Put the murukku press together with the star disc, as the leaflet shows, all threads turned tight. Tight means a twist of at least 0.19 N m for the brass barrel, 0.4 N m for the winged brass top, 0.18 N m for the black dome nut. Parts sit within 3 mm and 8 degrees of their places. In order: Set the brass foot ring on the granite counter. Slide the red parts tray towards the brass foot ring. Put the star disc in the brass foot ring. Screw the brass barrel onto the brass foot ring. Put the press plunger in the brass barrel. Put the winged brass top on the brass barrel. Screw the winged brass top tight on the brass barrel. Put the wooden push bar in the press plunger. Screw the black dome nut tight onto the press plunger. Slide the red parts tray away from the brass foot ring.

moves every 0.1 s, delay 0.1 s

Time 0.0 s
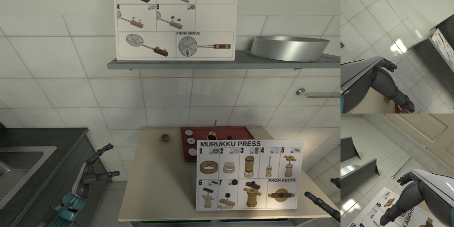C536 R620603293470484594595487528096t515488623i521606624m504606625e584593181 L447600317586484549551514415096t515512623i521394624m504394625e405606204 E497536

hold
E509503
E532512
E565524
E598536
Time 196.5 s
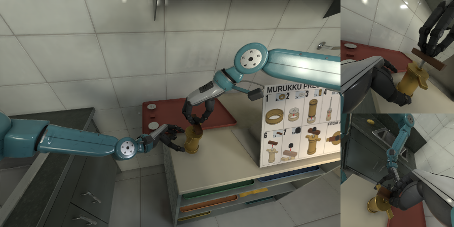C540 R523572329501600500400501496017t516530624i523561625m506562625e607529296 L512600329590542494493501400052t515499624i515407625m506457574e410544286 E490540

R500500500500442499500e457505527
R500500501500442499500
R500500501500442499500e449498522
R500503500500456498500
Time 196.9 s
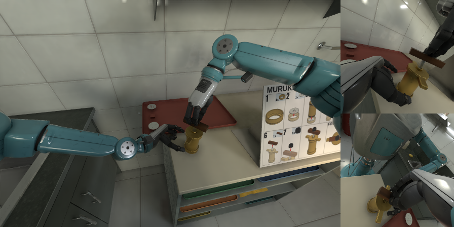C540 R523572329500600501435501424017t515530624i523561625m506562625e591532306 L512600329590542494493501400052t515499624i515407625m506457574e410544285 E490540

R500506500501479498500
R500506501501509498500
R500505501501536498500
R500505500500552498500e543499482
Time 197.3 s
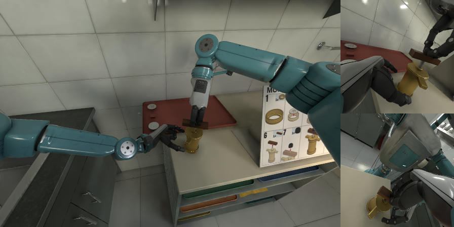C540 R523572329499600501462501407016t515530624i523560625m506562625e583533310 L512600329590542494493501400052t515499624i515407625m506457574e410544286 E490540

R500505500500558499500e546494477
R500505501500559499500
R500505501500559500500
R500505501500556500500
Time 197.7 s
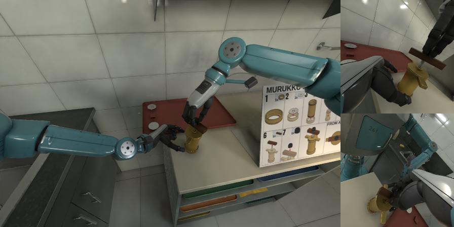C540 R523573329501600501408502461016t515530624i523560625m506562625e601531301 L512600330590542494493501400052t515499624i515407625m506457574e410544286 E490540

R500505501500552500500e523487479
R500505501500549500500e513484484
R500505501500547500500
R500505500500547500500
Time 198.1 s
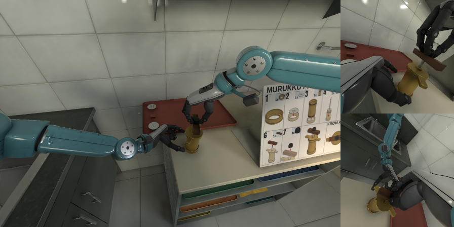C540 R523572329501600500406501534016t515530624i523560625m506562625e611526293 L512600329590542494493501400052t515499624i515407625m506457574e410544286 E490540

R500505500500549500500
R501505501500551500500e482491513
R501505501500554499500
R500505501500556499500
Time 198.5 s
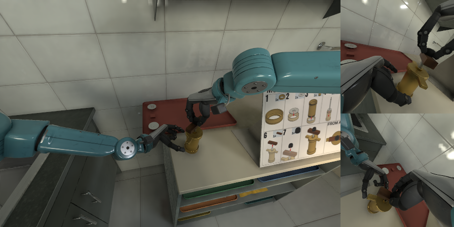C540 R523572329501600499442501581016t515530624i523560625m506562625e607521294 L512600329590542494493501400052t515499624i515407625m506457574e410544286 E490540

R500504501501545499500
R500504500501524500500
R501504500
hold
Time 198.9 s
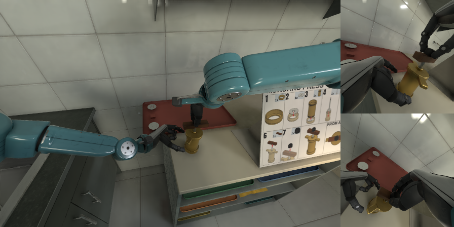C540 R523573329500600499505501600016t514530624i523560625m506562625e595517301 L512600330590542494493501400052t515499624i515407625m506457574e411545286 E490540

hold
R500509500t501520494i499492497m500490496
R501513500500502499500t502527490i499488495m500486494
R501514500500512499500t503528489e486498506
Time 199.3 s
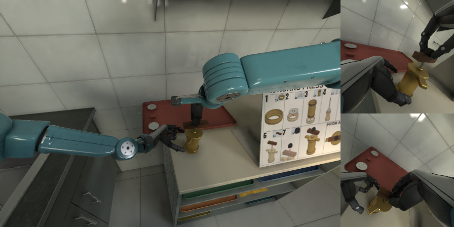C540 R523573329499600499508501600016t514530624i523560625m506562625e594517302 L512600330590542494493501400052t515499624i515407625m506457574e410544286 E490540

R501513500499523499500t504529489i498489496
R501513500499528499500
R501513500499531500500
R501514500499540500500e462487507
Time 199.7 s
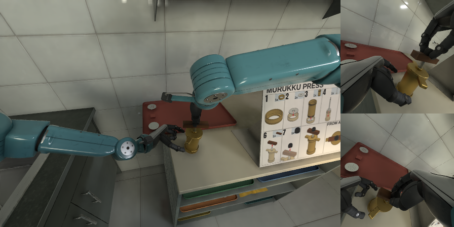C540 R523573330499600500533500594015t514530624i524558624m507562624e587515304 L512600330590542494493501400052t515499624i515407625m506457574e410544286 E490540

R501514500499551499500e451472501
R501513500499557499500e447470496
R502513500499558499500e452479495
R502513500500559500500e461495500
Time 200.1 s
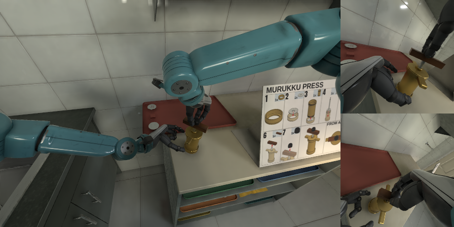C540 R523573330499600500579501562015t513530624i523558624m507563623e570505304 L512600330590542494493501400052t515499624i515407625m506457574e410544286 E490540

R501513499500555500500e473506504
R500513499500535500500
R500512501500514499500
R500512500
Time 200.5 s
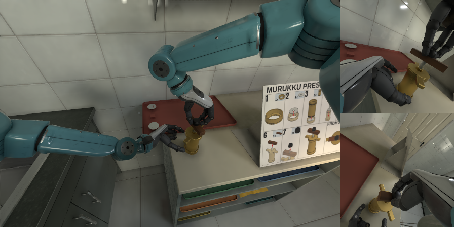C540 R523573330499600500599501489015t509531623i523557623m508564624e559504304 L512600330590542494493501400052t515499624i515407625m506457574e410544286 E490540

hold
hold
hold
R500505500501499500500
R500500500501495500500
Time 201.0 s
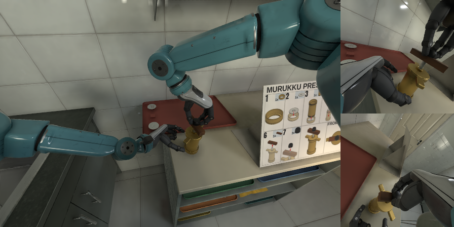C540 R523573330499600500599501484014t508531623i523557623m508565625e558504304 L512600329590542494493501400052t515499624i515407625m506457574e410544286 E490540

R501499501501479500500
R500500501501462500500
R500500501501454500500t505528489e519489493
R500500501501452500500
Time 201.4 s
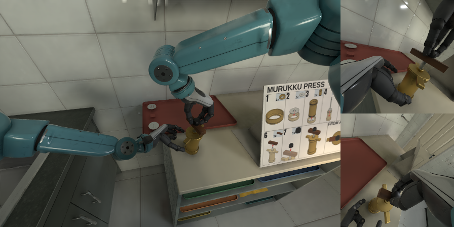C540 R523573329499600499597501522015t513531624i524558624m507563625e561502303 L512599329590542494493501400052t515499624i515407625m506457574e410544286 E490540

R500501501500452500500
R500501500500452500500e535498493
R501501500500452500500t503528489i498489496
R501501500500452500500e543504490
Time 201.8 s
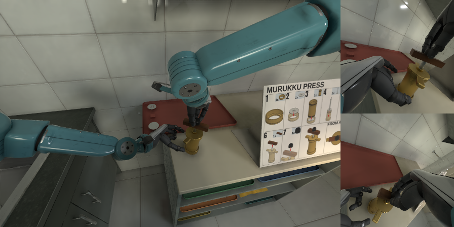C540 R523573329500600499560501580015t513531624i523558624m507563625e573499300 L512600329590542494493501400052t515499624i515407625m506457574e410544286 E490540

R501501501500452500500t502528488m498486494
R501501500500452500500
R501502500499452500500e546520487
R501502501499455500500t502527489m500485494
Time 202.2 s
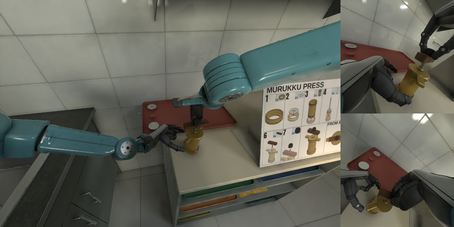C540 R523573329501600499494501600015t512531623i523558624m506564625e592503296 L512600330590542494493501400052t515499624i515407625m506457574e410544286 E490540

R501502501500471500500
R501502501500489501500
hold
hold
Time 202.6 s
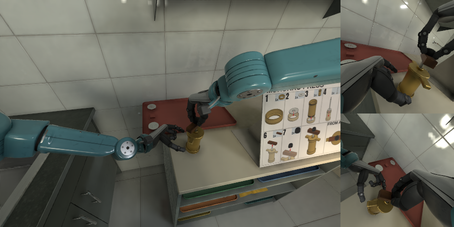C540 R523573329501600500460500592015t510531623i523558624m507564626e603509292 L512600329590542494493501400052t515499624i515407625m506457574e410544286 E490540

hold
Rt503527489
hold
R500501501
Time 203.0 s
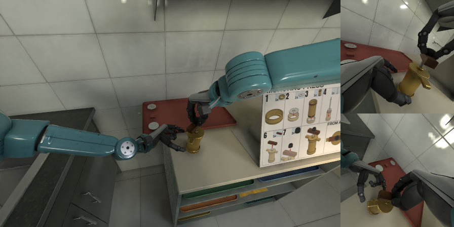C540 R523573329500600500460500592014t509531623i523557624m507564626e603509292 L512600329590542494493501400052t515499624i515407625m506457574e410544286 E490540

R500499500500500500500
R500498500500495500500
R500498500500487500500t504523492i499493497m498486494
R501499500500481500500t505524492i499492497e509505494
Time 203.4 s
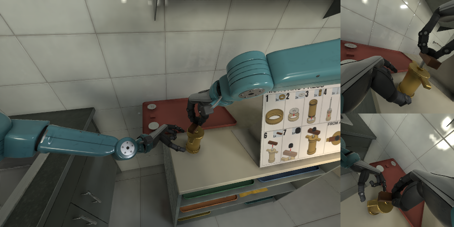C540 R523573329500600500456500590014t507532623i523557624m507565626e604510291 L512600329590542494493500400052t515499624i515407625m506457574e410544285 E490540

R501500499500480500500t505527490i498491496m499484492
R500499500500485500500m499483492
hold
Rt507527490m498484493
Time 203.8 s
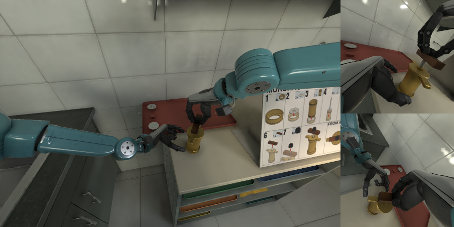C540 R523572328500600500436500576014t506531623i523556623m507564626e608512289 L512600329590542494493500400052t515499624i515407625m506457574e410544285 E490540

hold
R500500500
hold
Rt504520494i499494498m500488495 Lt500497500i499503500
